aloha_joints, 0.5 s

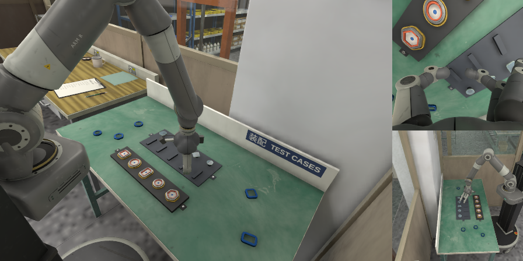R joints 38 39 -2 119 -3 26 -74, 409 -294 59, 0 0 -100, 91 41 0, 31, tips 0 -28 158, 30 124 158, 0 26 160, -30 125 156. Torso joints 827. Base. Camera -180 -493 685, 78 22 -58, 31 -95 6
[0.668, 0.673, -0.038, 2.082, -0.048, 0.452, -1.298, 0.20, 0.000, -0.028, 0.158, 0.030, 0.124, 0.158, 0.000, 0.026, 0.160, -0.030, 0.125, 0.156, 0.827, 0.000, 0.000, 0.000]

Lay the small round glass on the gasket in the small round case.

[0.674, 0.829, -0.041, 1.745, -0.110, 0.657, -1.344, 0.20, 0.000, -0.028, 0.158, 0.030, 0.125, 0.157, 0.000, 0.026, 0.160, -0.030, 0.124, 0.157, 0.827, 0.000, 0.000, 0.000]
